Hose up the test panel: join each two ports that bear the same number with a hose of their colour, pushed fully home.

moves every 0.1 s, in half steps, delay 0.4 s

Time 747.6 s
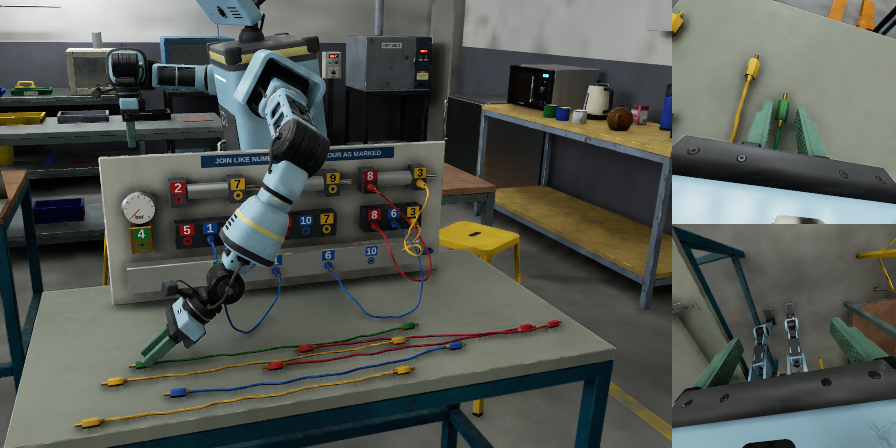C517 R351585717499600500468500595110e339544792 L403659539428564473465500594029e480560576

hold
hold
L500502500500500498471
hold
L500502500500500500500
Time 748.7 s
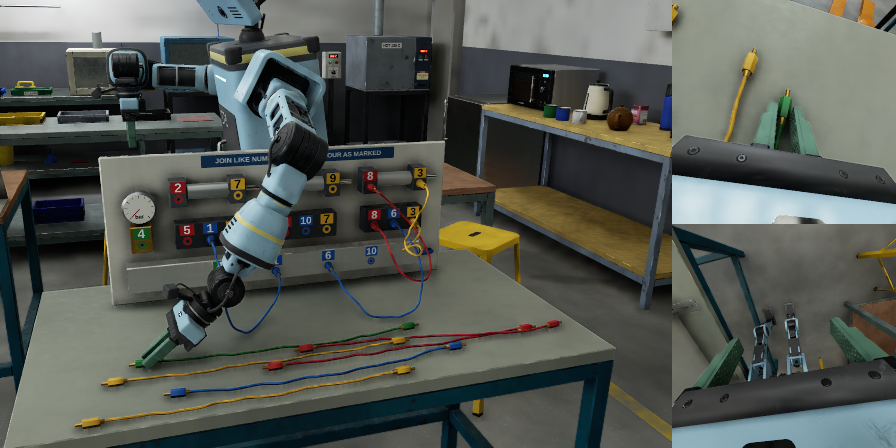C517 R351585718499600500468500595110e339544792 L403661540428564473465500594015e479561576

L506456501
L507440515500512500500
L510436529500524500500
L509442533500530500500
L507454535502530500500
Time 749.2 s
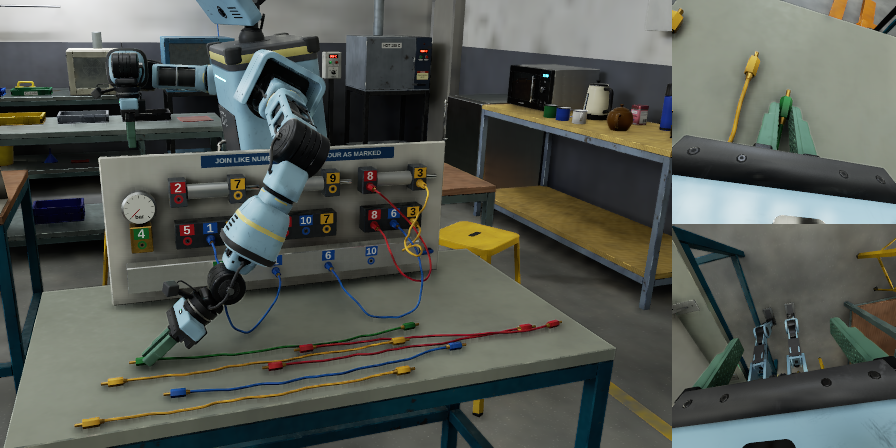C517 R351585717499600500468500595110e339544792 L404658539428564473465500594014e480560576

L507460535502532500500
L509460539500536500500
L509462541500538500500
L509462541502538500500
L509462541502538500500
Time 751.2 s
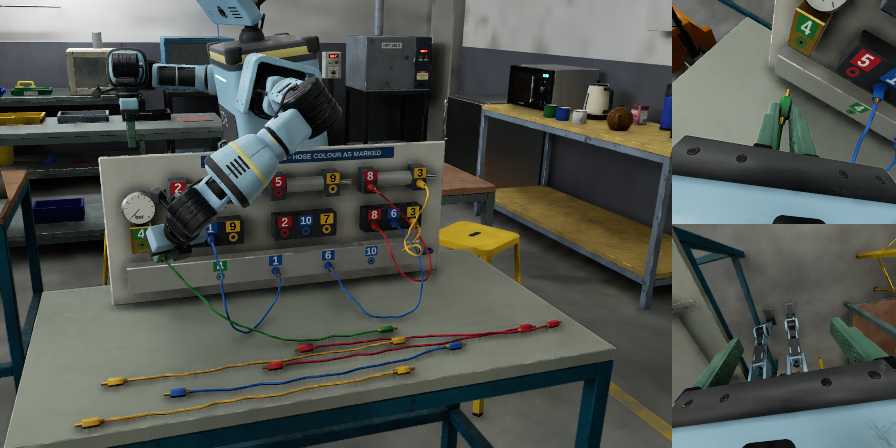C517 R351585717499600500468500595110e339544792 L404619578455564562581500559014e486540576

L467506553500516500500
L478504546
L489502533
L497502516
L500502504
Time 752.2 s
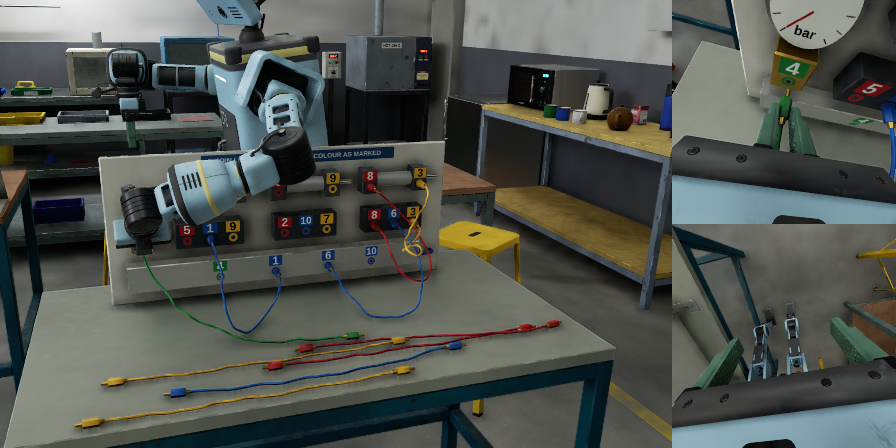C517 R351585717499600500468500595110e339544792 L390621596476564573595500532014e475563576

L497502508
L497502512
L497500512
L495500512
L495500512502500502500
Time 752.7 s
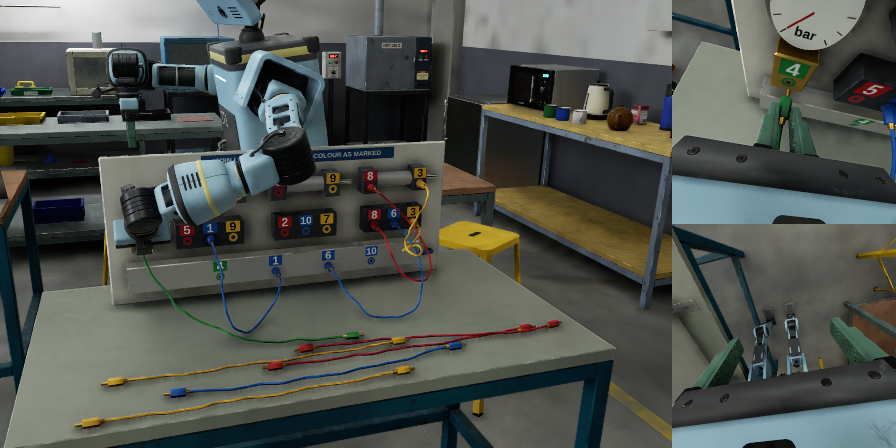C517 R351585717499600500468500595110e339544792 L390622597476564573595500532014e474564576

L495500514
L497498514502502500500
L499498512
hold
hold
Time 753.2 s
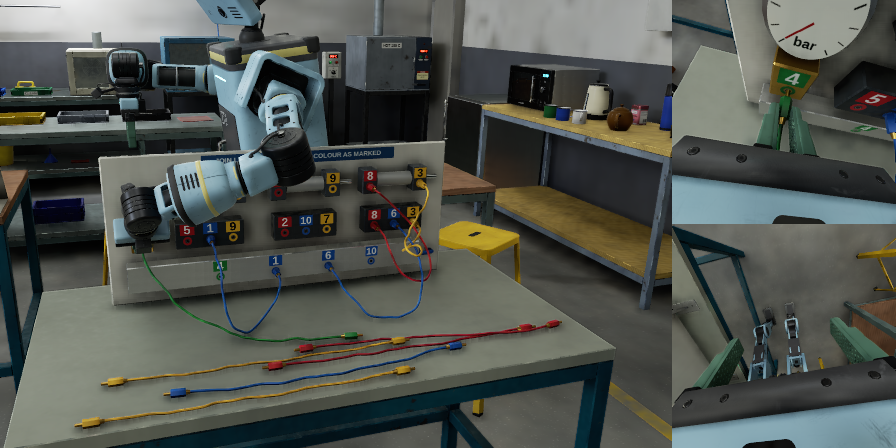C517 R351585717499600500468500595110e339544792 L389622600475564573595501532014e474564576

L496498524506502501500
L491498537510504503500
L491496539510506503500
L488494545512506503500
L488494547
L488494549512504503500
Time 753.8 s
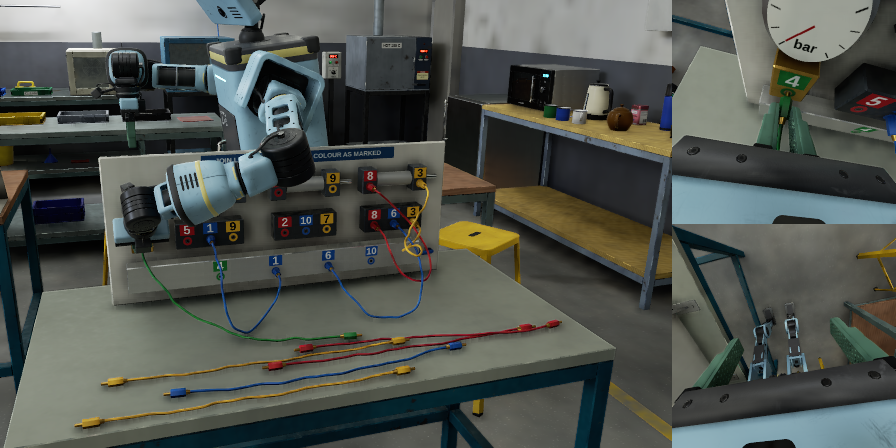C517 R351585717499600500468500595110e339544792 L388622601475564573595500532014e474564576

hold
hold
L487496553516504505500
L485496555520504506500
L487496557516500503500
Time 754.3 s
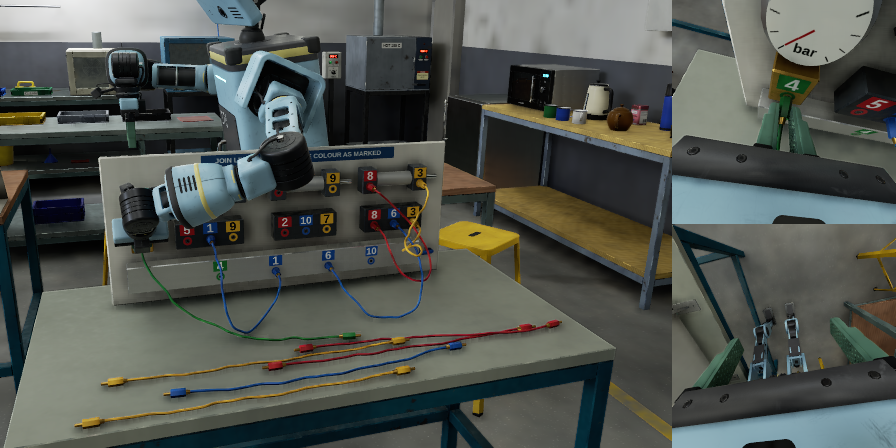C517 R352585716499600500468500595110e339544792 L388622601476563574595500531014e473565576

L487494557508498503500
L485494553504504500500
L486494549504510500500
L484494551510512503500
L484496551516514505500
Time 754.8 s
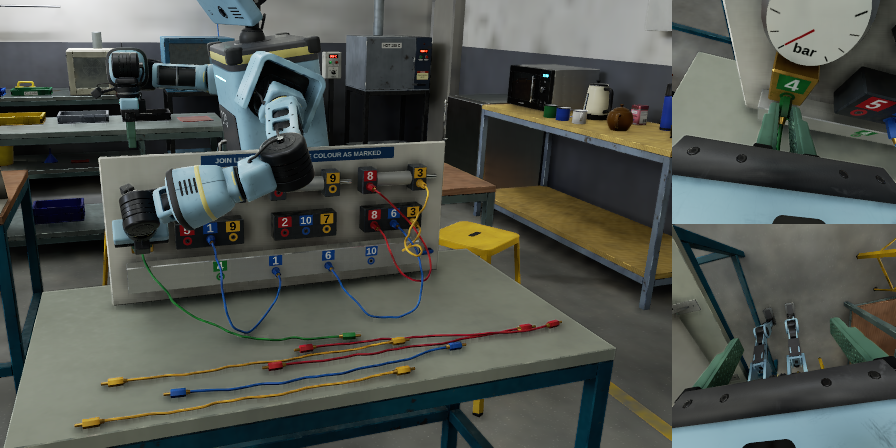C517 R352585716499600500468500595110e339544792 L388622602475561575595500532014e474566576

L486496551516508505500
L488496547512500505500
L493498530506496503500
L499498512500496502500
L500500502498498500500
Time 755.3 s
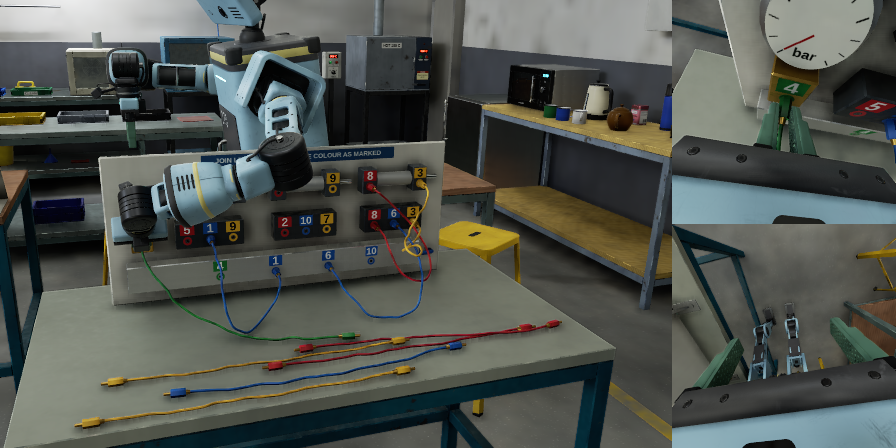C517 R352585716499600500468500595110e339544792 L388622602478563574596499529014e472566576

L500500496498498500500
hold
L500500496
hold
hold
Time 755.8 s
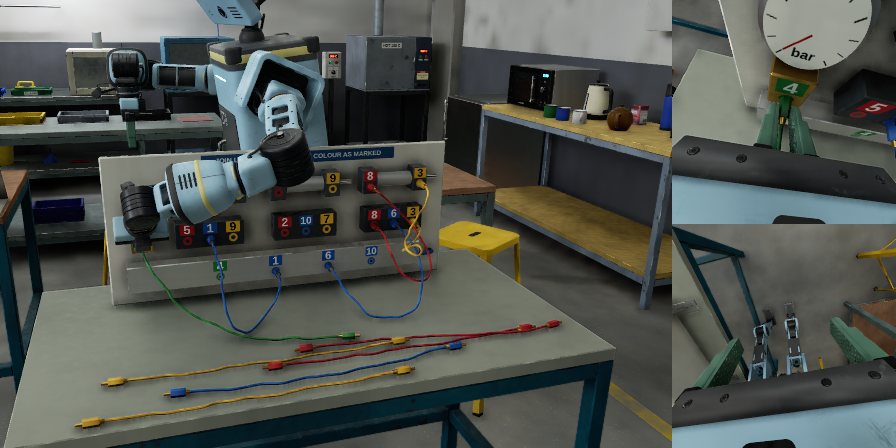C517 R351585718499600500468500595110e339544792 L388622602476564573595500531014e474565576

hold
hold
hold
L502500498498500500512
L500500500500500500500
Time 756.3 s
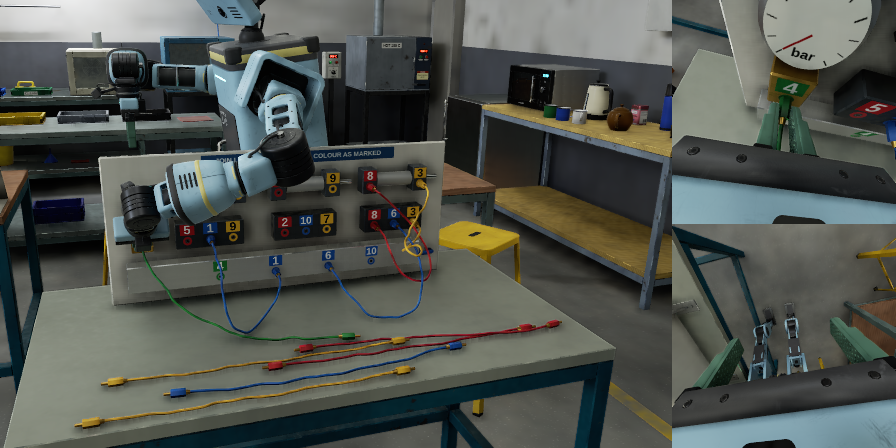C517 R351585718499600500468500595110e339544792 L388622602475564573595500532014e474564576

hold
L500498498
L505486484
L515474467500502500500
L542468453500512500500
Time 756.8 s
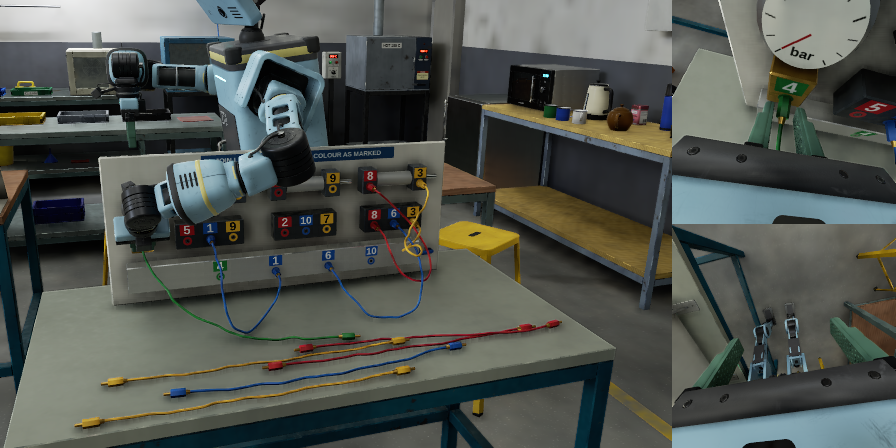C517 R351585717499600500468500595110e339544792 L388622602475564573595500532026e474564576

L571468450500522500500
L590476459500528500500
L599488472500534500500
L602496479500538498500
L600496480500538498500
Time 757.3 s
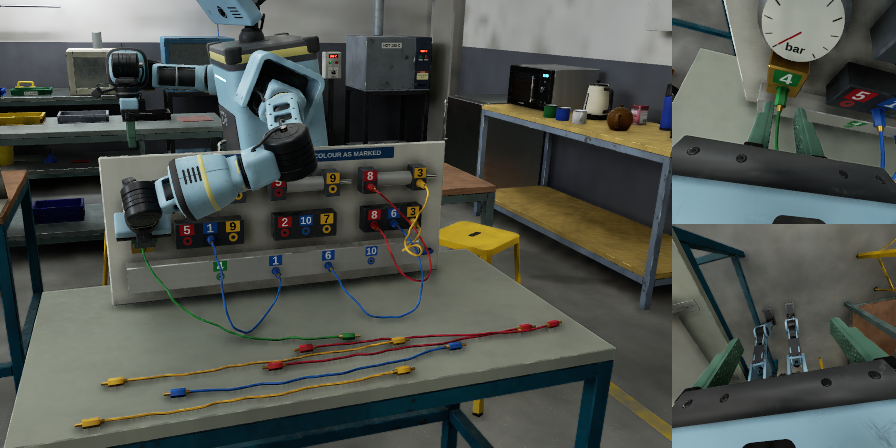C517 R351585717499600500468500595110e339544792 L393617596478564574596500528026e476560576

L600496480500536500500
L600498482502536500500
L600498482502538498500
L600496480500538498500
L600496480500536500500
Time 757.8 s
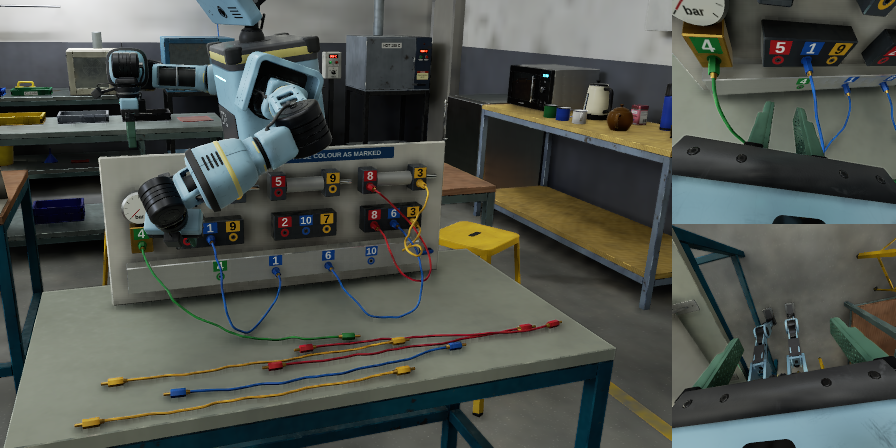C517 R351585717499600500468500595110e339544792 L419614588502564577600500497026e482548575

L600496480500536500500e515460509
L600496480500538500500
L600496480500538500500
L600496478500536500500
L598496478500536500500
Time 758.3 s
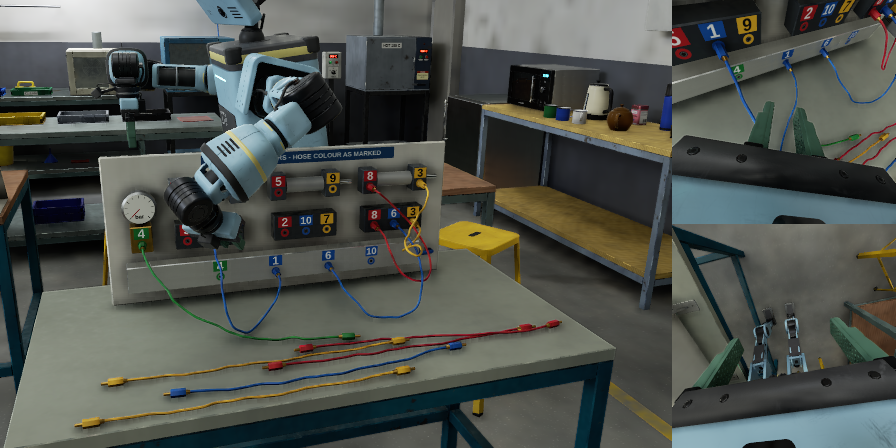C517 R351585717499600500468500595110e339544792 L447613582528564572593501464026e486536577

L596498480500538500500
L594502480500538498495
L584512483500536498500
L571524486500536500500
L555540487500536500500
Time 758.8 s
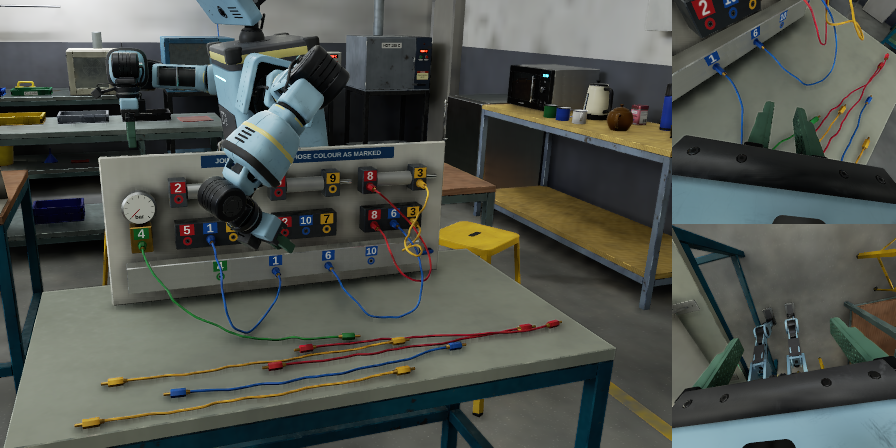C517 R351585717499600500468500595110e339544792 L474612577550564558575501434026e489524580

L539556489500536500500
L522576496500538502500
L510586499500536500500
L502582498500532500500
L500572498500526502500
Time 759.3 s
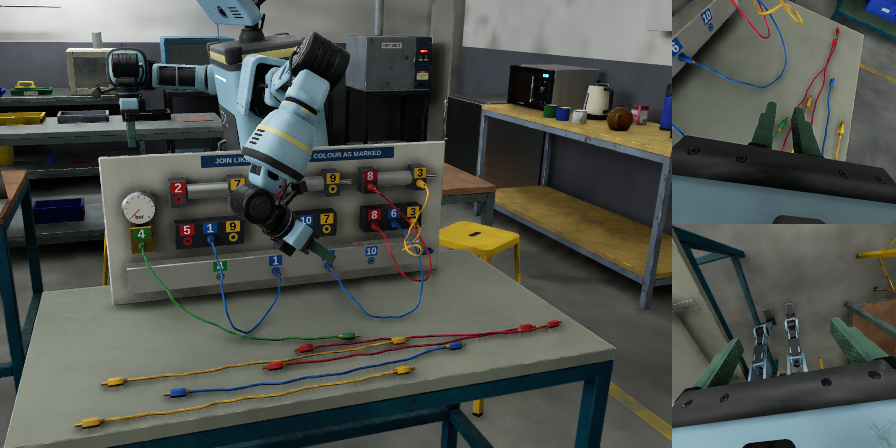C517 R351585717499600500468500595110e339544792 L496618572568564537548500412021e490519582

L500556500500520500500
L500538502498514500500
L498520500498508500500
hold
L500500500
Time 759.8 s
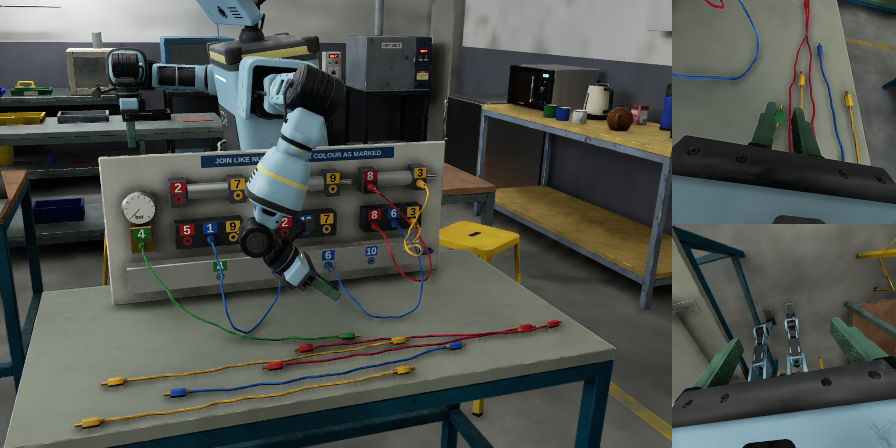C517 R351585717499600500468500595110e339544792 L499639571575564514518501402021e487534577

hold
hold
hold
L508516501
L518534502
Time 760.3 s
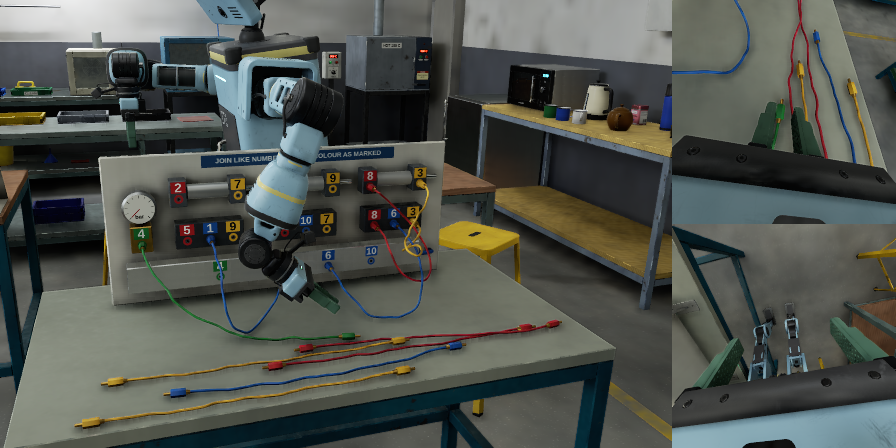C517 R351585717499600500468500595110e339544792 L499645572576564509511500401021e487539577

L528554502
L532566501
L522560502
L510544501
L502528500
L500516502
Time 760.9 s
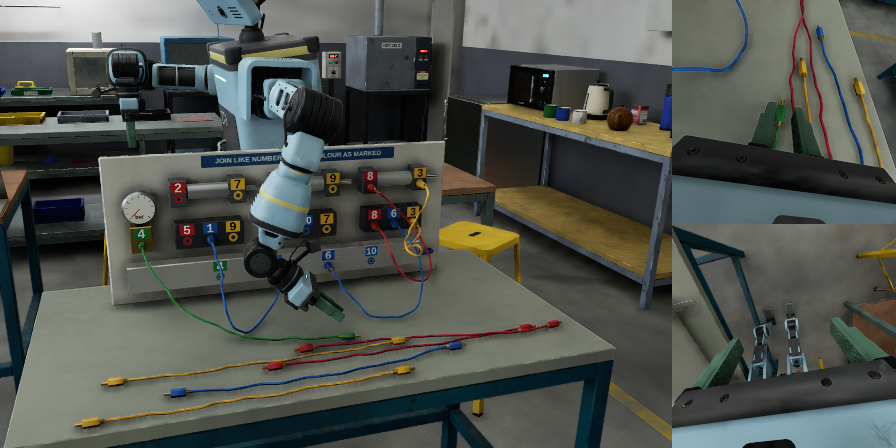C517 R351585717499600500468500595110e339544792 L503652572576564509512500401021e487545577

L500506500
hold
hold
L500506500500500502479
L500504500
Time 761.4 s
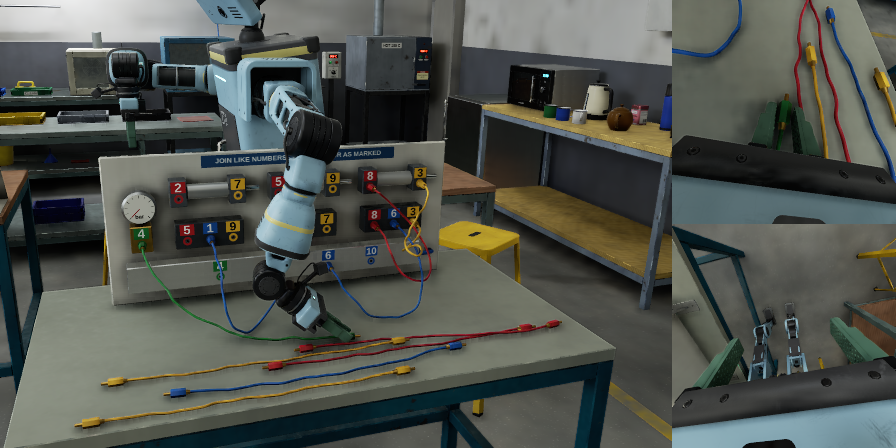C517 R351585718499600499468500595110e339544792 L506662572577563509512500401021e487554577

hold
hold
hold
hold
L496480498
L490458499500498502500
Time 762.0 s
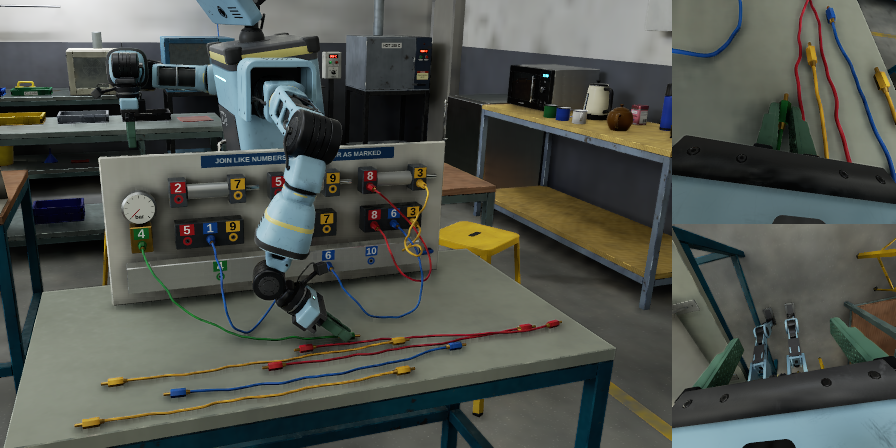C517 R351585718499600500468500595110e339544792 L505662572577564509512500401014e487554577

L474448504500486500500
L457448512500472500500
L448460516500464500500
L448474516500462500500
L448482516500462500500
L450484518500462500500
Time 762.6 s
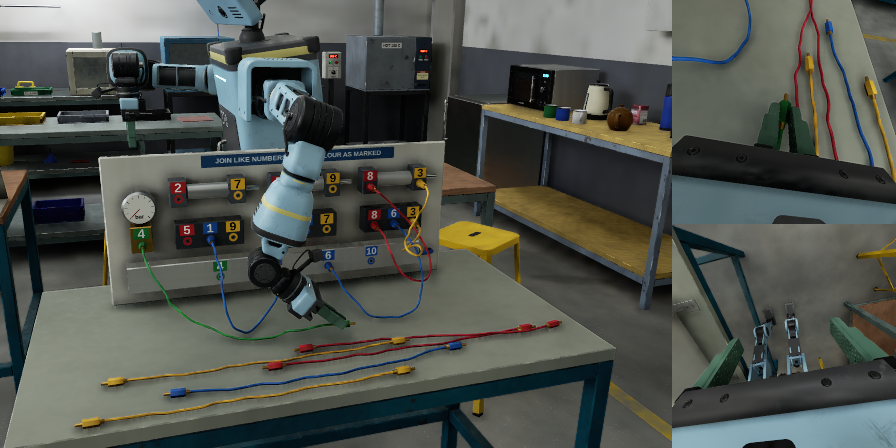C517 R351585717499600500468500595110e339544792 L501653573575564514519500402013e487548577

L450486518500462500500
L450488518500464500500
L450490518500464500500
L452492520500462500500
L450494520500462500500
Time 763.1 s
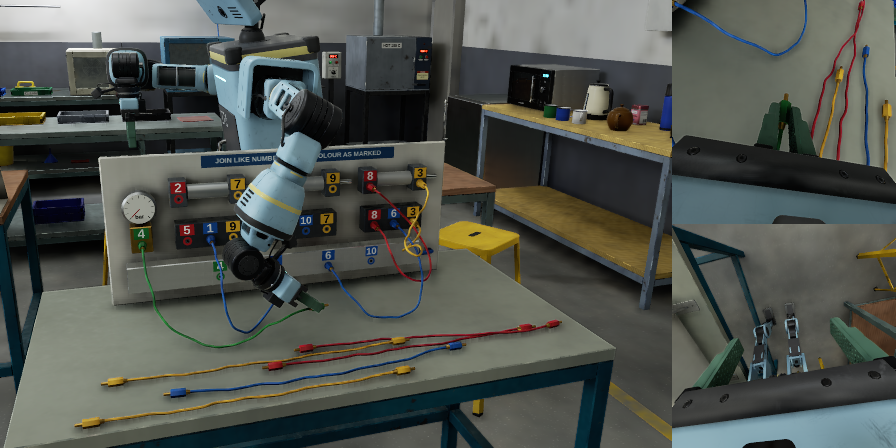C517 R351585717499600500468500595110e339544792 L487646577565564540552500415013e486545576

L450496520500462500500
L450496520500462500500
L450498520500462500500
L450500522500464500500
L450502524500464500500
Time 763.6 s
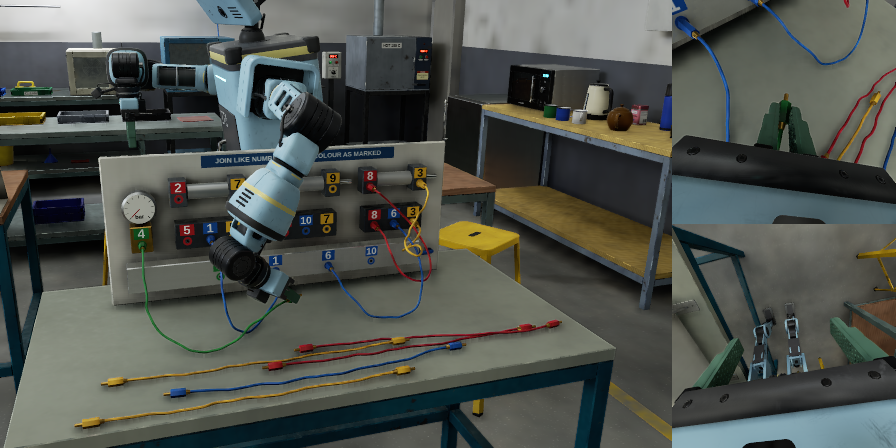C517 R351585717499600500468500595110e339544792 L473644582547564560579500438013e486547576

L450504522498462500500
L450506522498462500500
L450506524500464500500
L450506524500464502500
L450506524500462502500
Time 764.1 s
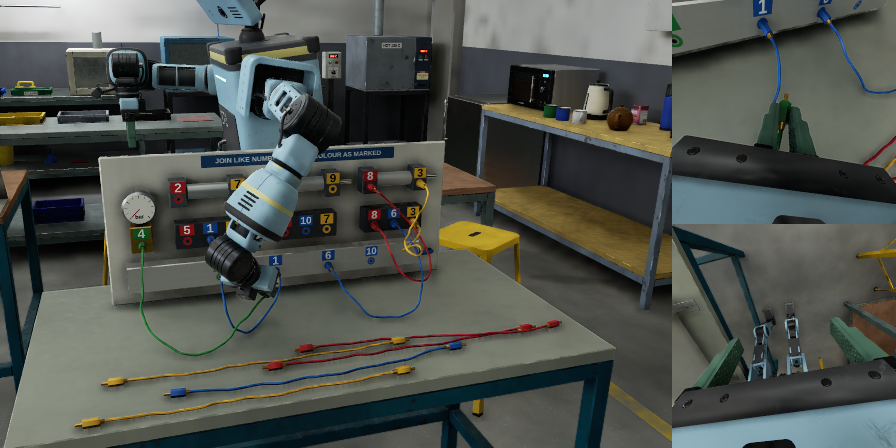C517 R351585717499600500468500595110e339544792 L459643588523564573595500470013e485548576

L450506526500462500500
L447506530498462500500
L447506534498464500500
L452506542500472502500
L460506549500480502500
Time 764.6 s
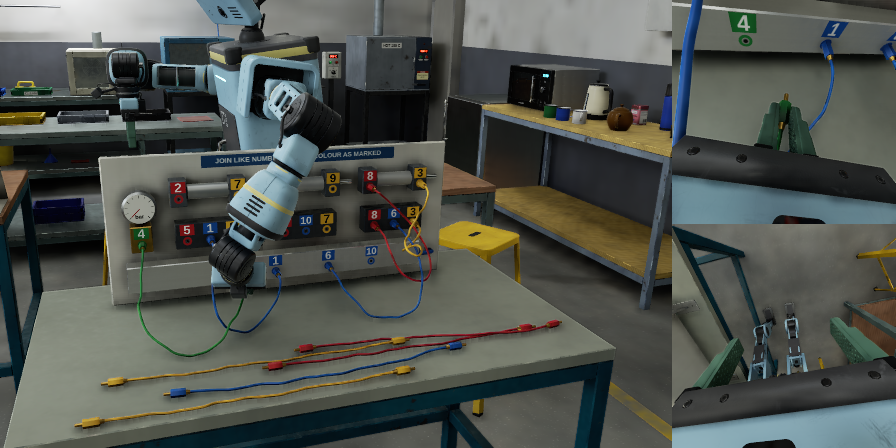C517 R351585717499600500468500595110e339544792 L445645595496564577600500505013e486547576

L472504546500490500500
L485502537
L492500519
L497500506
hold
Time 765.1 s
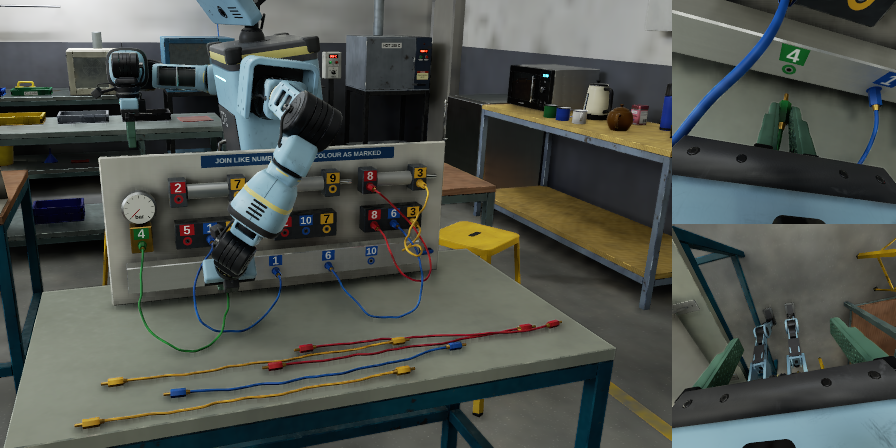C517 R351585717499600500468500595110e339544792 L433647606476564573595500531013e486546576

hold
L499500506
L497500514502498500500
L497500516
L497500512
L497500512
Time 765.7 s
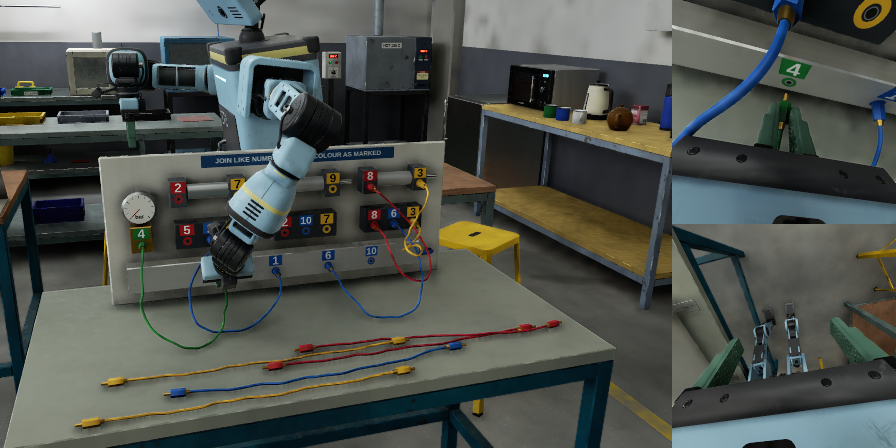C517 R351585717499600500468500595110e339544792 L431647610476564573595500531013e486547576

L495500514
L495500514
L497500514502502502500
L497500510
hold
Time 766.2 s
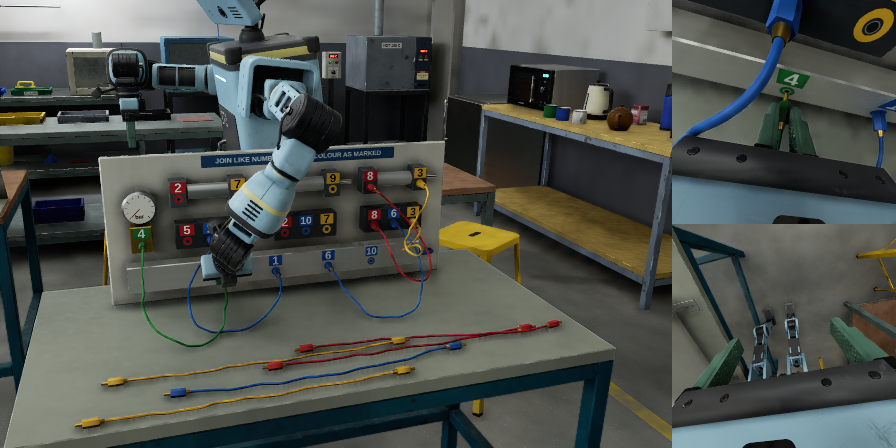C517 R351585717499600500468500595110e339544792 L430647614475563573595500532013e486547576

hold
hold
L494498522506500501500
L491498533510502501500
L491496539510502503500
L490496543512502503500
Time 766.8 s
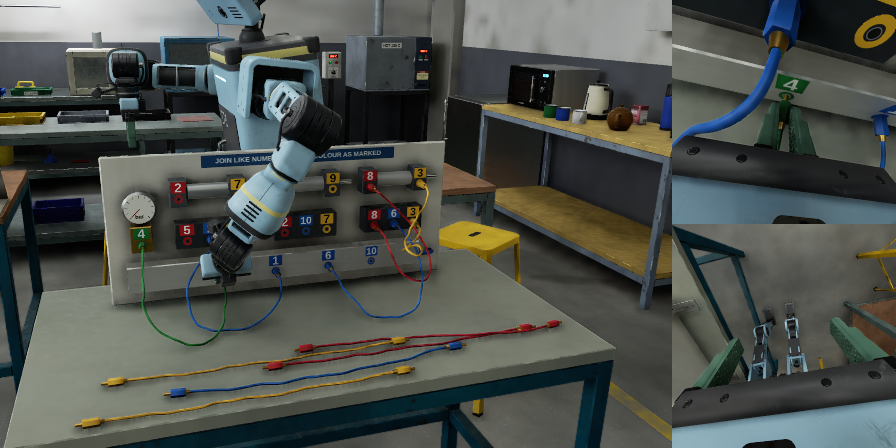C517 R351585717499600500468500595110e339544792 L430647615475563574595500532013e486548576

L488494545512502503500
L488494547
hold
L490494541512502503500
hold
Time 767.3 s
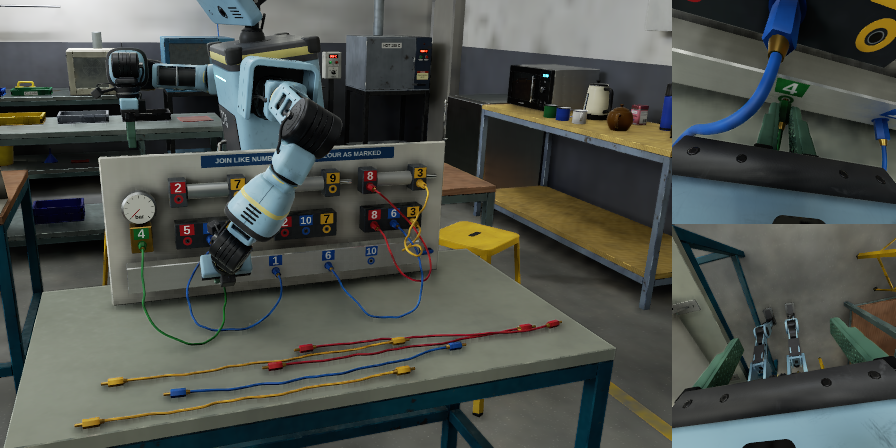C517 R352585716499600500468500595110e339544792 L429647616475561575595500532013e486549576

hold
L488494545
L488494551
hold
L488494549510502503500
L493496532504500500500
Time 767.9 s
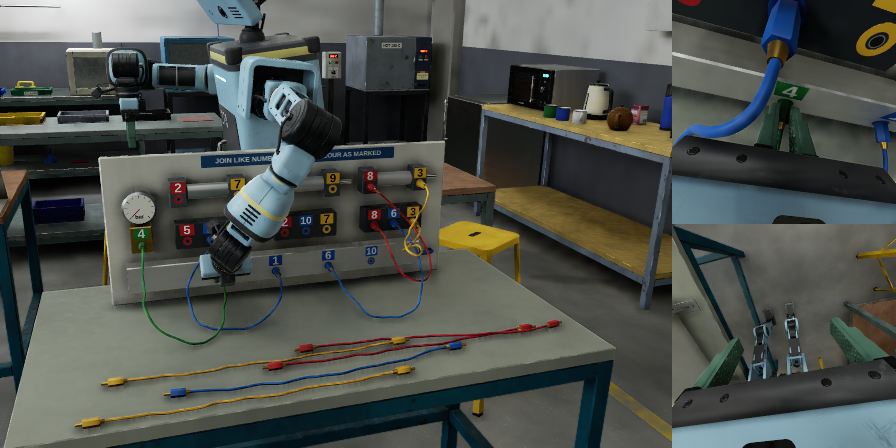C517 R352585717499600500468500595110e339544792 L429647617475561575595500531013e485550576

L497498512498500500500
L500498502498500500500
L500500496496500500500
hold
L500500496
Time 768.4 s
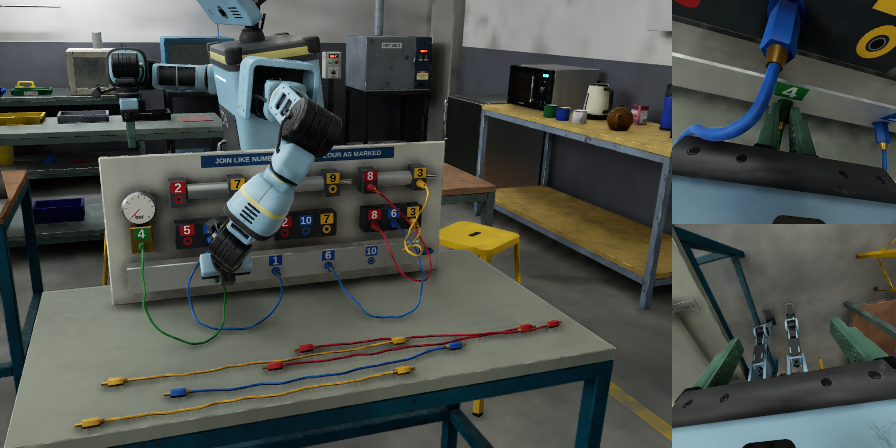C517 R352585717499600500468500595110e339544792 L429647617475562574595500532013e486549576

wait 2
L500500498500498500513
L500500500
L500500502500500500500
L502498500
L505486484
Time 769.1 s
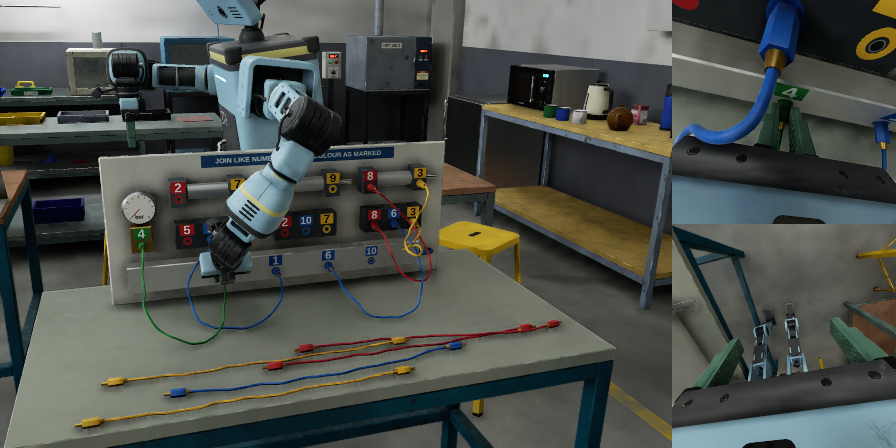C517 R351585718499600500468500595110e339544792 L429647617476563573595500532013e486548576

L513474465500498500500
L526470448500488500500
L541474441500476500500e515446509
L547484444498470500500e517454509
L544494452498466500500e517466509
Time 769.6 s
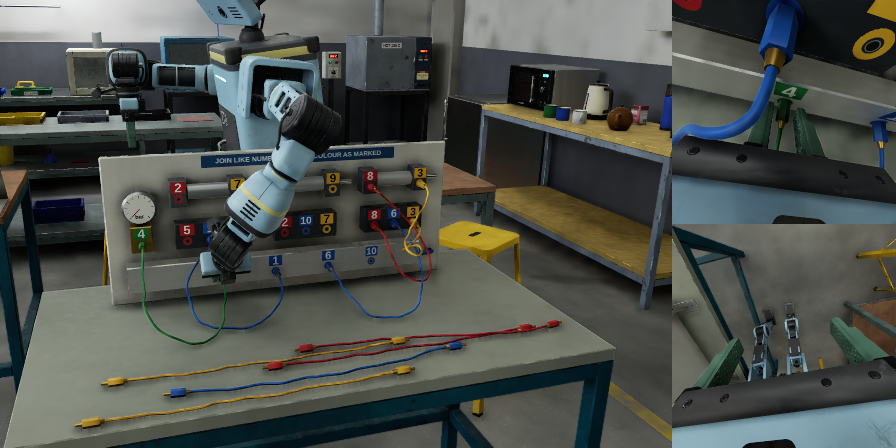C517 R351585717499600500468500595110e339544792 L429646616475563574595500532026e486547576

L544500460500464500500
L541500461500464500500
L543504464500466498500
L543504464500466500500
L541502463500464500500
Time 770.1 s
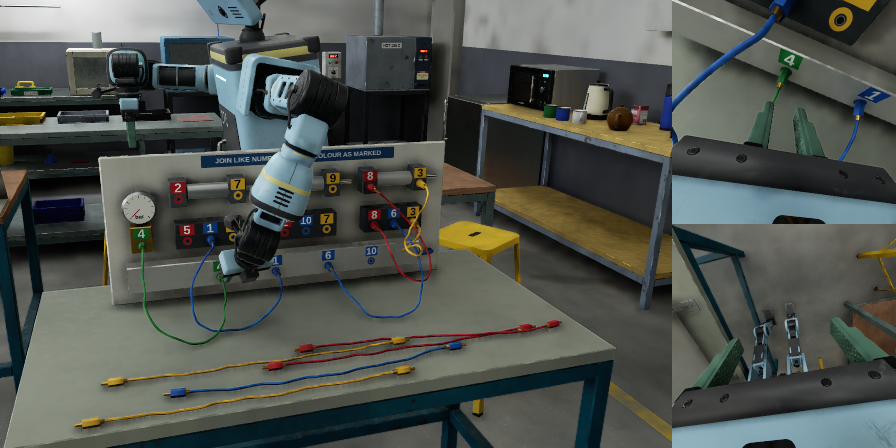C517 R351585717500600500468500595110e339544792 L440640602460564566585500552026e489535578

L541504463500464500500
L541504465500464500500
L541504465500464498500
L541502463500464498500
L541502463500466500500
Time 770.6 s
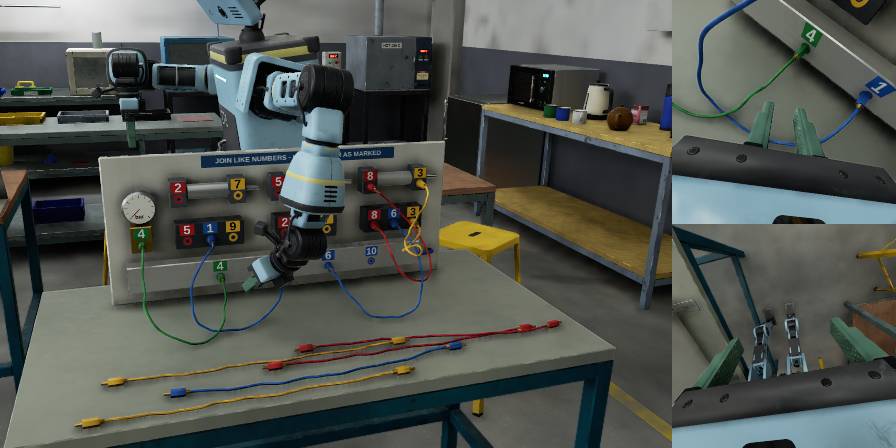C517 R351585717499600500468500595110e340544792 L451641591440564548563500578026e493531580

L543504464498466500500
L543504464498464500492
L541504463498464500500
L541504463500464500500
L543504462500464500500
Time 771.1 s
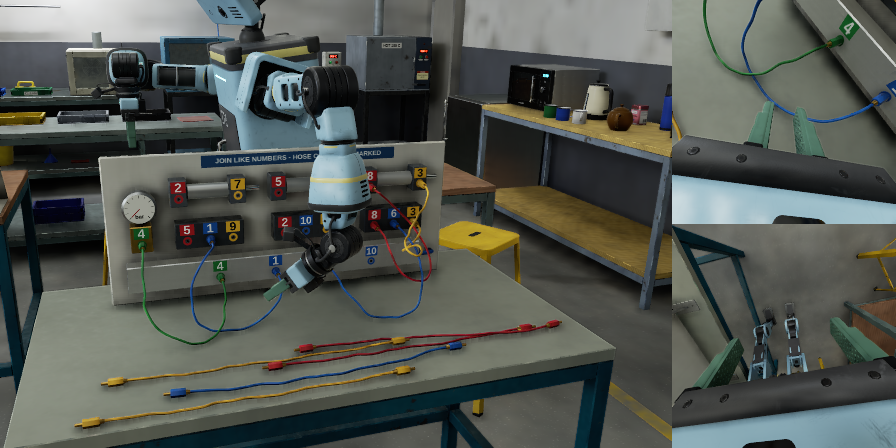C517 R351585717499600500468500595110e340544792 L463642581428564526533499594026e495532581

L543504462500466500500
L541504463500466500500
L541502463498464498500
L537502469498468498500
L532502475500474500500
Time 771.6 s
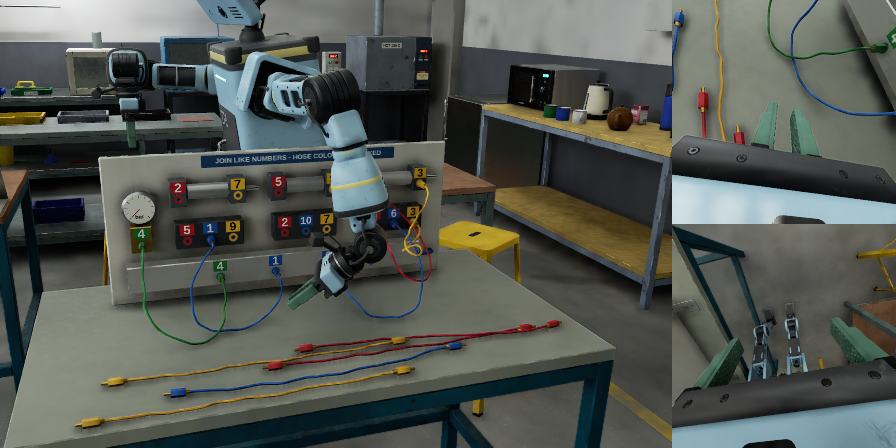C517 R351585717499600500468500595110e340544792 L475643570423564499499500600018e496535580

L524504480500480500500e492514495
L517502485500486500500e490510495
L509502493500492500500
hold
L500500500
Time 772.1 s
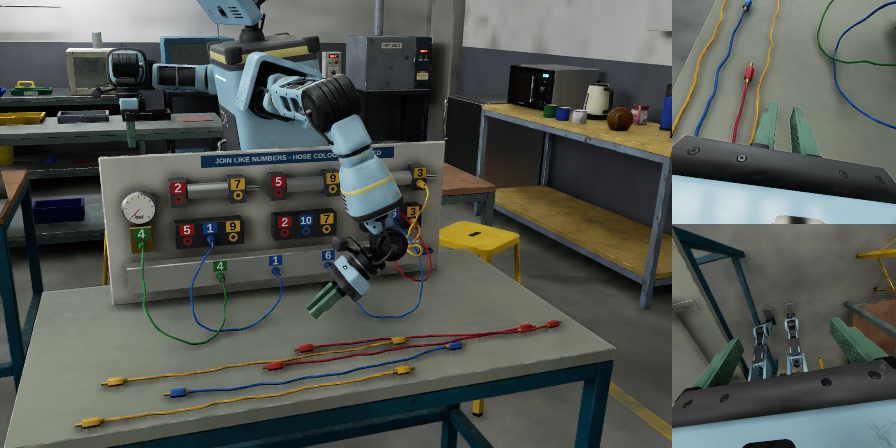C517 R351585717499600500468500595110e340544792 L486644561427564476469500595018e495538580

hold
L498502500
L492516497
L486534495500502500500
L480554494
L477566492
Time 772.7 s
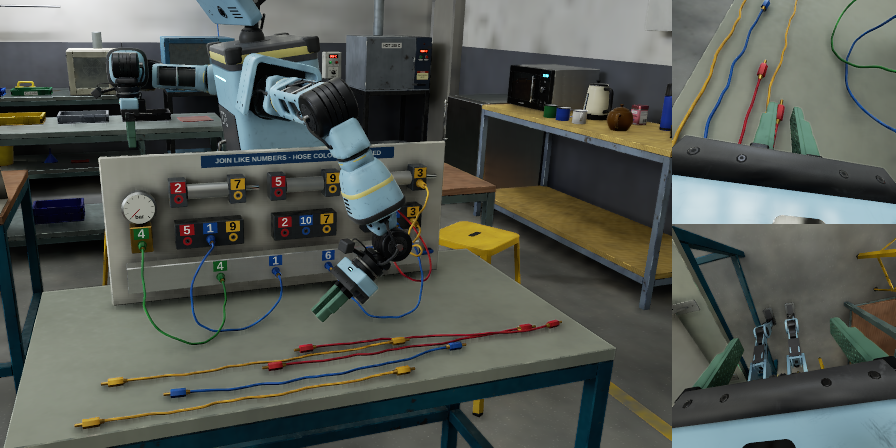C517 R351585717499600500468500595110e339544792 L488644559429564471463500593018e494540579

L482560494
L494544497
L500526500
L500514500
L500506500
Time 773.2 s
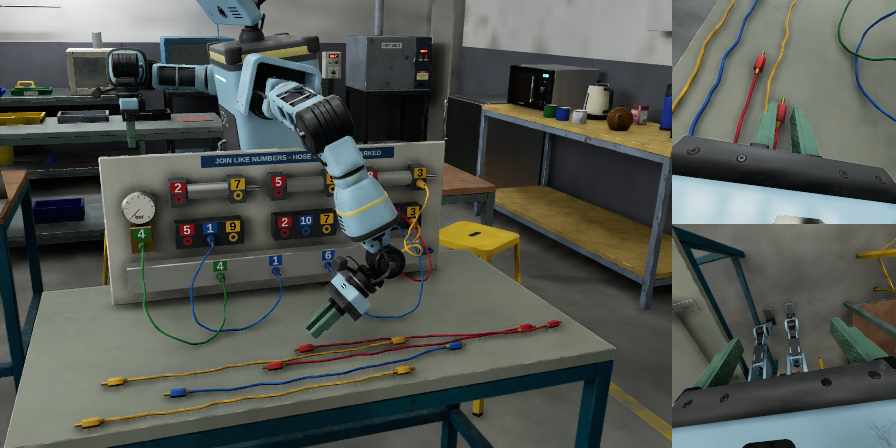C517 R351585717499600500468500595110e339544792 L484655557428564472464500593018e492550579

hold
hold
L500506500
L500508500500500498482
hold
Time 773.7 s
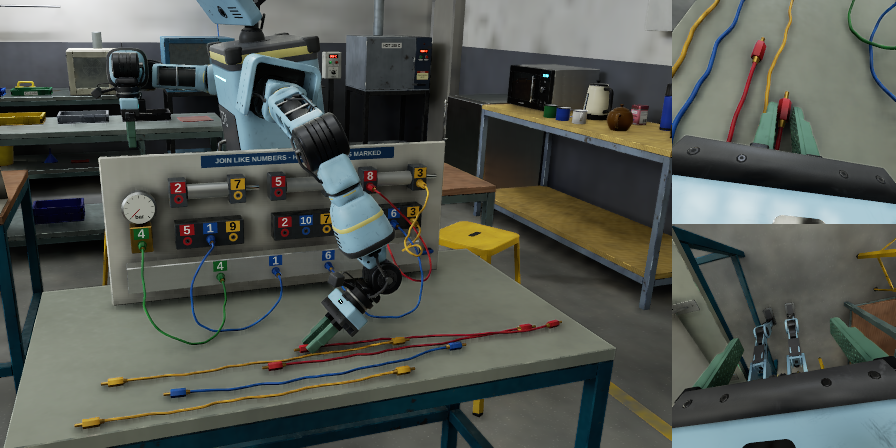C517 R351585718499600500468500595110e339544792 L483662557428564472464500593018e491557579

hold
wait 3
L504486500
L506462504500504498500
L500444518500516500500
L497442534502528502500
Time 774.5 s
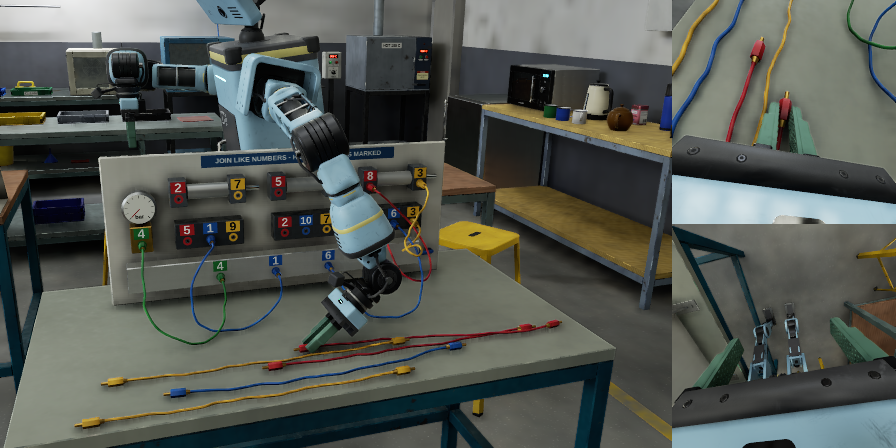C517 R351585718499600499468500595110e339544792 L483662557428564472464500593014e491557579

L494450542502534502500
L492462544500536500500
L490470543500538500500
L492474544502538500500
L490476543502538500500
